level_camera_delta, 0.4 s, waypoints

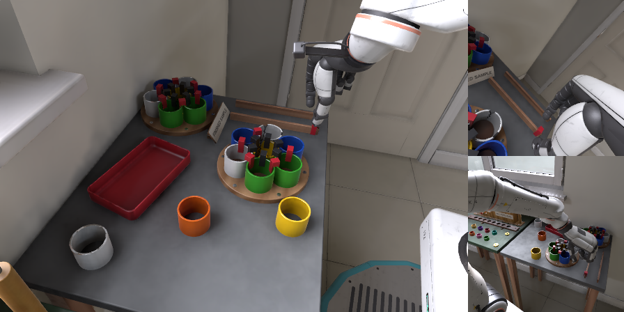R 194 401 606, 1 100 7, -4 -7 100, 23, tips 21 36 177, 22 98 178, 9 61 105, -14 57 94, -31 56 84. Base. Camera 493, 3 67 74, 100 -5 0

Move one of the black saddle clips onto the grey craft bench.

R442488424499450501499t500500500i500500500m500501501r500500499l500500500 B500500500
